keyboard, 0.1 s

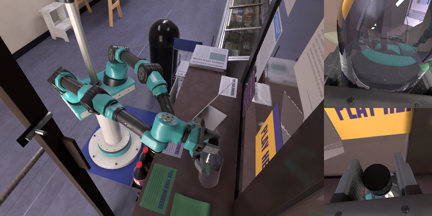R 192 600 376, 95 22 -23, -23 -4 -97, 44. L 203 741 361, 35 -8 -93, -93 6 -35, 79. Camera 1801, 1 74 67, 100 -1 0

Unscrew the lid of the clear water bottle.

R> r1 w1 e3 l1 L> x9
